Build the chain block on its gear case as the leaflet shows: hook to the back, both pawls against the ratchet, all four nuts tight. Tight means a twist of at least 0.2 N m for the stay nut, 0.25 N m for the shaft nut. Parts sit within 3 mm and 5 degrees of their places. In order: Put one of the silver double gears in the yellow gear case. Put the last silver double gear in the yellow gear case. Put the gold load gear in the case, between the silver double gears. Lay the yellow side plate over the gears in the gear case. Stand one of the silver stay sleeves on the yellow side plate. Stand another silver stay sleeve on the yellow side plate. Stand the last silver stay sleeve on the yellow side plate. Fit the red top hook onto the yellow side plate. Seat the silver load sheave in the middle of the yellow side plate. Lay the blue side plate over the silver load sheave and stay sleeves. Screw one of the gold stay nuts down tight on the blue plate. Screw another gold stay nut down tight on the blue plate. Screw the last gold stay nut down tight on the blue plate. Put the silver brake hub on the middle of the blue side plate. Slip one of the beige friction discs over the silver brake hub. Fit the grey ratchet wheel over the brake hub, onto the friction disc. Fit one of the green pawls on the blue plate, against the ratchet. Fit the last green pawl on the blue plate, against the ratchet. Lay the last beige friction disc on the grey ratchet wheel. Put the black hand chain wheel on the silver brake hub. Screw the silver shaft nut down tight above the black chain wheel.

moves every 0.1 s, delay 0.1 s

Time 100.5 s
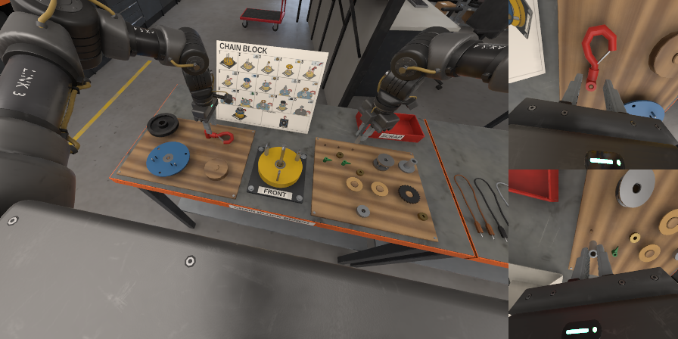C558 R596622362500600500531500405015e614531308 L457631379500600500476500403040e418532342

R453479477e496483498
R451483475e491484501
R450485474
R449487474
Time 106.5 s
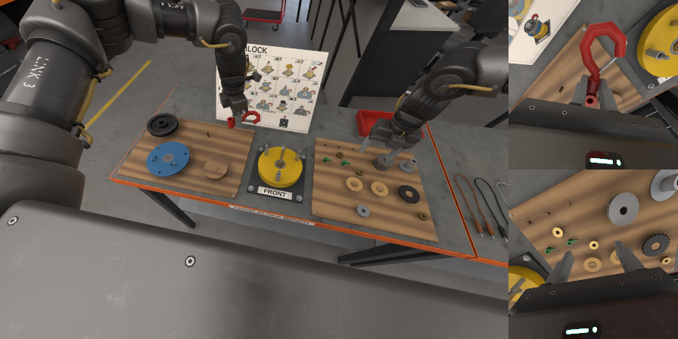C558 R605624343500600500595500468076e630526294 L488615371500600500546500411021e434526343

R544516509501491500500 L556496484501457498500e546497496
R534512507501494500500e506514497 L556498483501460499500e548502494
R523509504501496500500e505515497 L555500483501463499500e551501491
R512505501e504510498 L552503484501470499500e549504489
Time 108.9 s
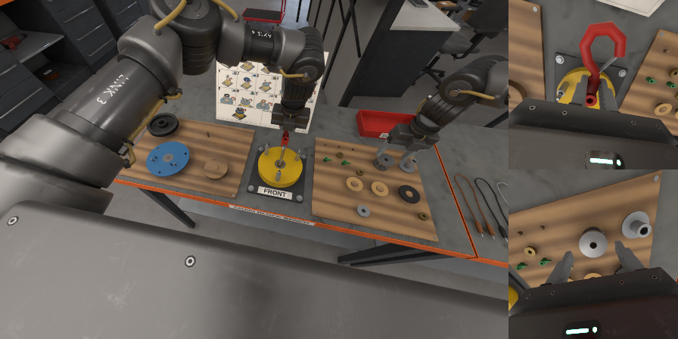C558 R623630347500600500598500479076e635535292 L528623359501600504598500479021e473533338

L500520500
L500520500
L500516500
L500509499
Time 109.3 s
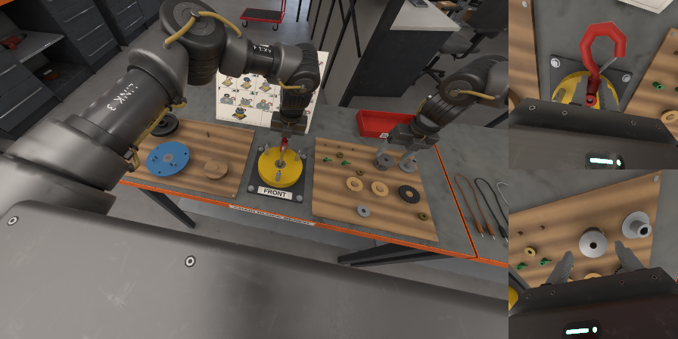C558 R623630347500600500598500479076e635535292 L528631359501600504598500480021e474538338

hold
hold
R500507500 L500500499500500500513
R500515500500500499500 L500500500
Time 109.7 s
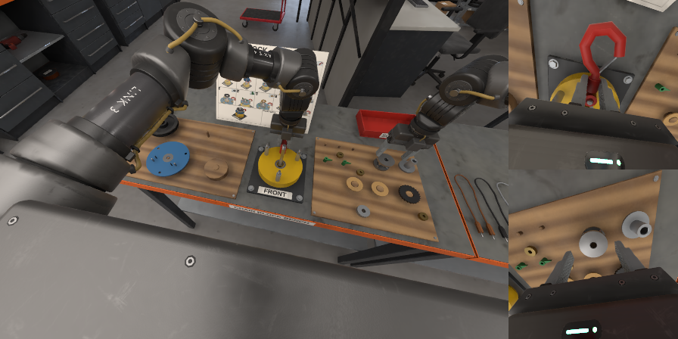C558 R623631347500600500598500479076e635536292 L528632359501600504598500480021e474539338

R500519500
R500516500
R500509500
hold
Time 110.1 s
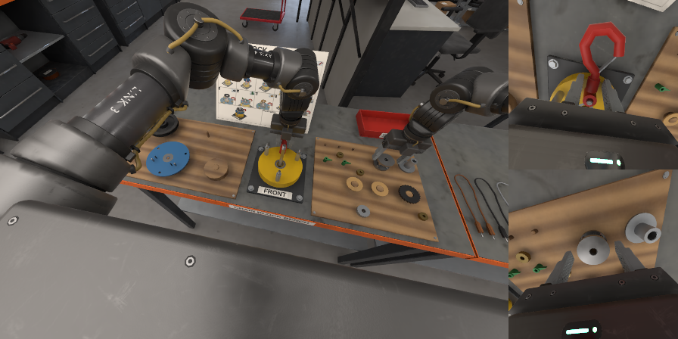C558 R623638347501600500598499479076e634540293 L528632359501600504598500480034e474539338

R500500500500500500500
R500499500500500500470
hold
hold
hold
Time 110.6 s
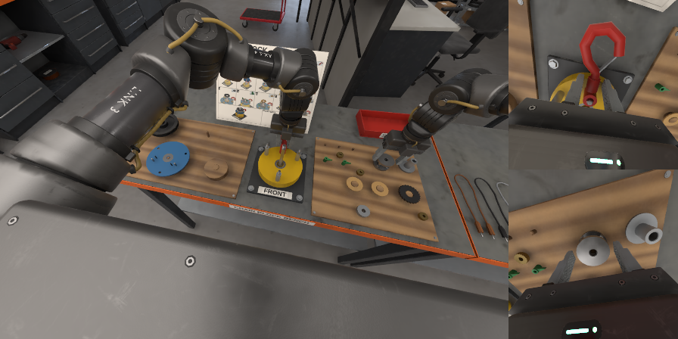C558 R623638347501600500598499480064e634540293 L528632359501600504598500480034e474539338

hold
hold
L500498500
L500488500
L498476499
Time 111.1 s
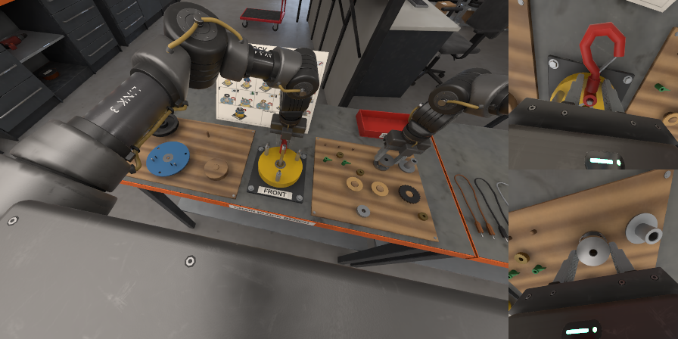C558 R623637347501600500598499480057e634540293 L528632359501600504598500480034e474539338

L492463498
L484457497
L468460496e466463504
R499498500 L454470493500500500519e454464505
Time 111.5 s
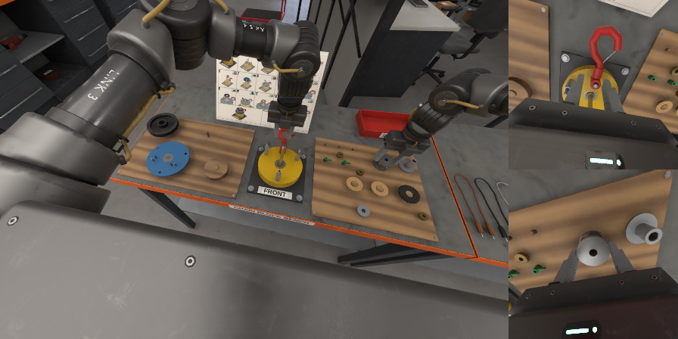C558 R623637347501600500598499480057e634540293 L522615358501600505598500479034e465526339

R497490499 L444481491e445473506
R492478499 L440490490500500500540e440485506
R480466499 L438497490500500500530e440492504
R468460498 L438501489500500500539
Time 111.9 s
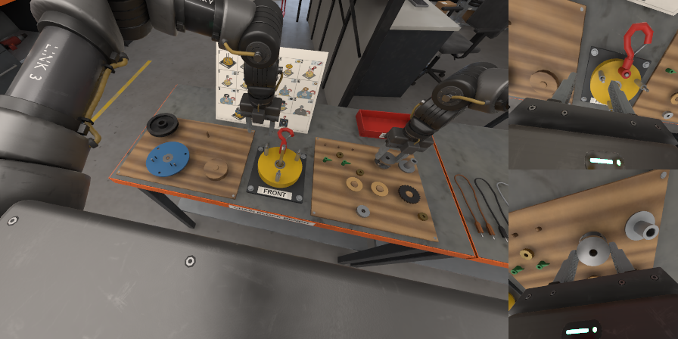C558 R621633346501600500598500479057e634537292 L502610355502600506598500479067e448519341

R458461497 L438505490
R452464497 L439507490500500500522
R449470497 L440510490501500500500
R447473497e478476513 L440511490
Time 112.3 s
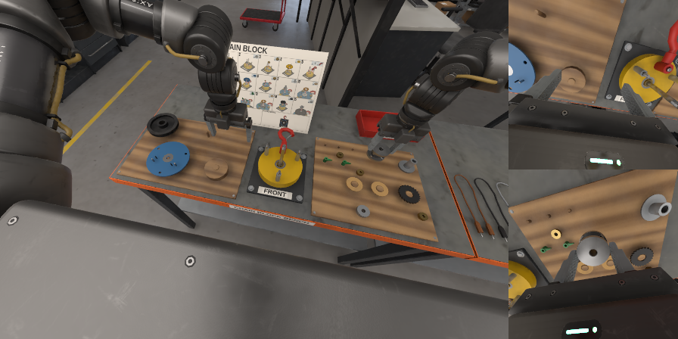C558 R602617345501600500598499479057e630527295 L476613350502600507598499479110e419520339

R446475497e473473515 L440512490
R444476496e471477516 L440513490
R444478496e471483516 L440514490501500500500
R444480496e467481516 L441515490
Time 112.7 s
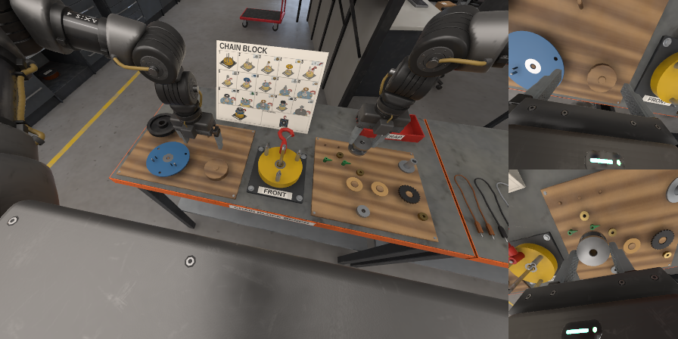C558 R581608344501600500598499479057e619519301 L452618346502600508598499479110e396524332

R444481497e462477515 L442516490
R444483496e461480514 L443517490
R443484496e460485514 L444517490
R442485495 L448515491
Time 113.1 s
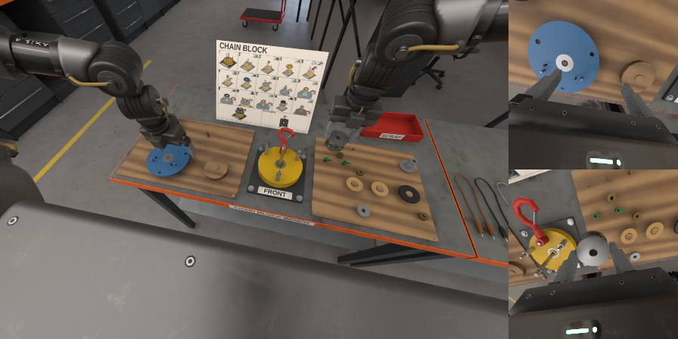C558 R561602342501600500598499479057e608512305 L432624343502600508598499479110e380529323

R443486496 L460512493
R443488496 L473509495
R446491497 L486505498
R450495497
